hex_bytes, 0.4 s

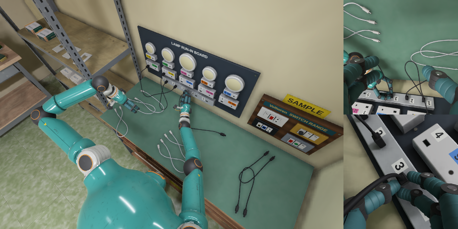R 26 894 755, 6 -15 99, 48 -86 -16, 1, tips 0 -9 144, 12 16 147, -12 1 142. L -275 761 572, 36 92 11, -66 17 73, 60, tips 0 39 146, 12 -38 146, -12 -38 147. Base. Camera 1024, -6 83 55, 100 7 0

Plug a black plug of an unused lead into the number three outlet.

800800800800800800DB38007A180E8008267F78008A58298008008008008008008448008008008008008008008008007FC800801
